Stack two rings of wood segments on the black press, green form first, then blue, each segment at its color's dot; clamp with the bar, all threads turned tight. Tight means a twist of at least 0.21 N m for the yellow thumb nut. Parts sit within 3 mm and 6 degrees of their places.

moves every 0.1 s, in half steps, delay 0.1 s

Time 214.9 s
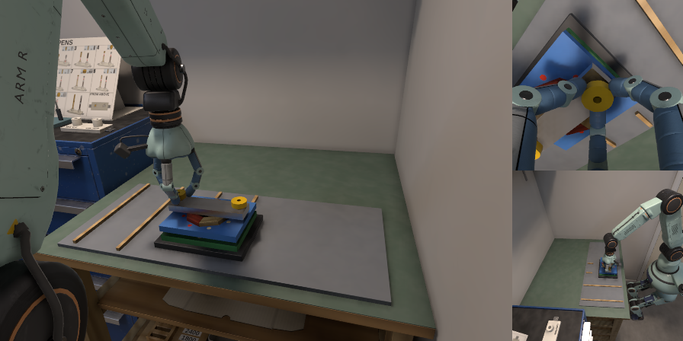C523 R452577404501600500514500599026t500479646i518511646m482511646e449464333

R501498497500616500500
R499498498499618498500
R499498498499618498500
R501498497500618500500
R501498497500616500500
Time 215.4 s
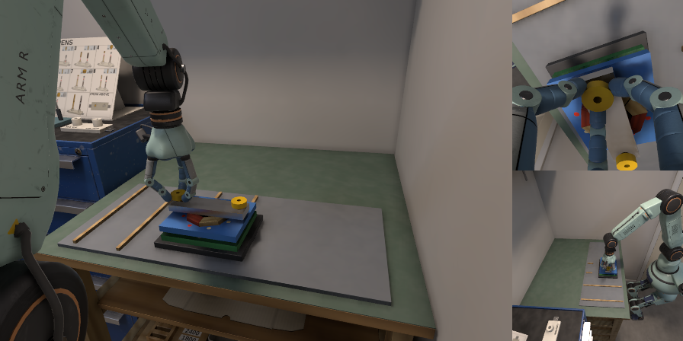C523 R452577404500600500595500531026t500479646i518511646m482511646e449465333

R499498498499618498500
R499498498499616498500
R499498498500616500500
R499498498500616500500t500506498i492496497m508495497
R499498498499616498500t500501499i498499499m502499499
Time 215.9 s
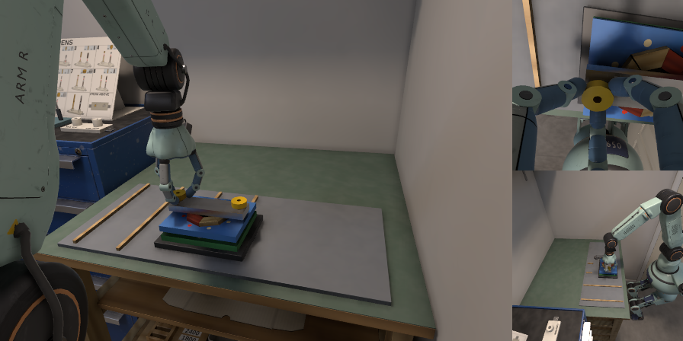C523 R453577404499600500570500429026t500479646i518511646m482511646e449464333

R499498498499602498500t500499500i501501500m499501500
R500498500500558500500t500497500i503502500m497502500
R500500500500518500500m497501500
R500500500
Ri501501500m498501500
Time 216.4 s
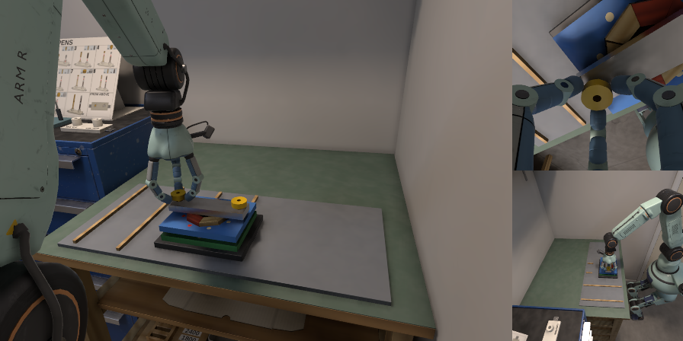C523 R452577404499600500518500402033t500475646i521512646m479512646e449464333

Rt500499500i501501500m498501500
R500500500500494500500i501501500
R500500500500454500500t500498500i501501500
R500500500500410500500
R500500500501388502500m499500500
R500500500501384502500
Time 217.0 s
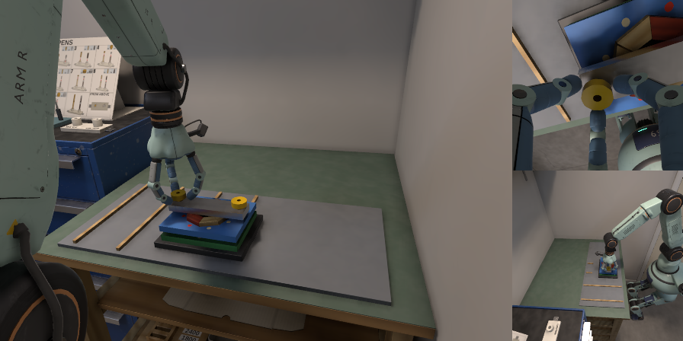C523 R452577404500600500551500414037t500473646i523513646m477513646e449464333

R500500500500382500500
R500500500500382500500
R500500500501384502500
R500500500501384502500
R500500500500384500500
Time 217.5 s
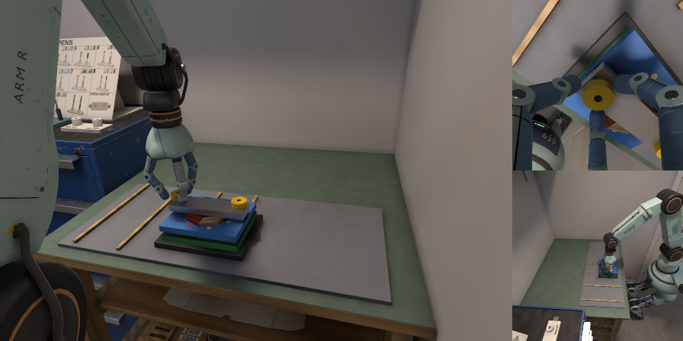C523 R452577404500600500600500508038t500473646i523513646m477513646e449464333

R500500500498384501500
R500500500498384501500
R500500500501384502500
R500500500501382502500
R500500500500384500500
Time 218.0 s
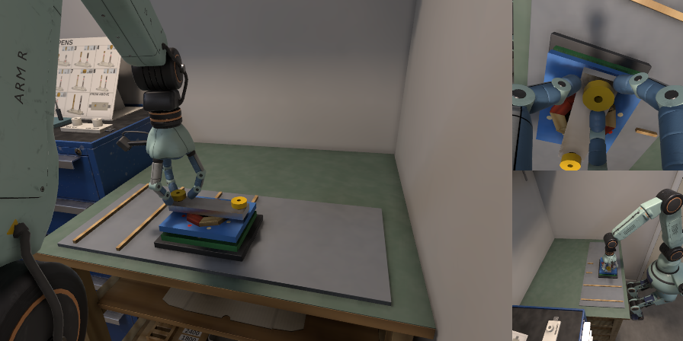C523 R452577404500600500537500593038t500473646i523513646m477513646e449464333

R500500500500384500500
R500500500500384500500
R500500500500384500500
R500500500498382501500
R500500500498382501500
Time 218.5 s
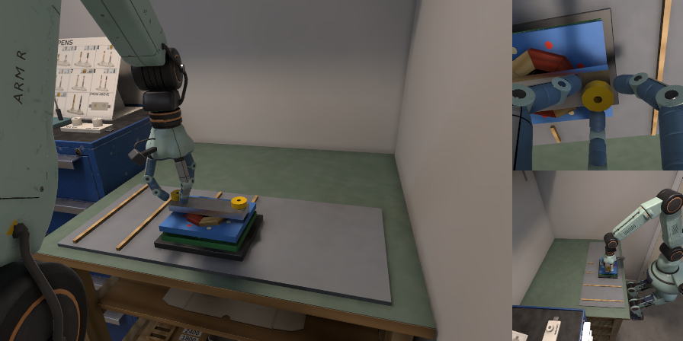C523 R452577404500600501434500575038t500473646i523513646m477513646e449464333

R500500500501384502500
R500500500501384502500
R500500500500384500500
R500500500500382500500
R500500500500384500500t500504500i496498500m503498500
